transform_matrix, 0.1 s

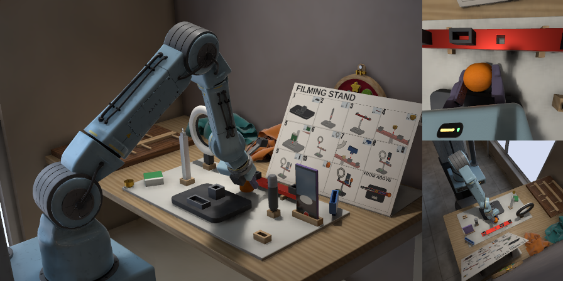R 638 82 45, 56 15 -81, 24 -97 -1, 40. Base. Camera -407 -1090 738, 58 74 -33, 77 -63 -7
matrix: 0.790 0.238 0.564 0.638 0.188 -0.971 0.147 0.082 0.583 -0.010 -0.812 0.045; gripper: 0.040
base: 0.000 0.000 0.000

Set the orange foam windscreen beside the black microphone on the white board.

matrix: 0.799 0.187 0.571 0.616 0.146 -0.982 0.117 0.059 0.583 -0.010 -0.812 0.066; gripper: 0.031
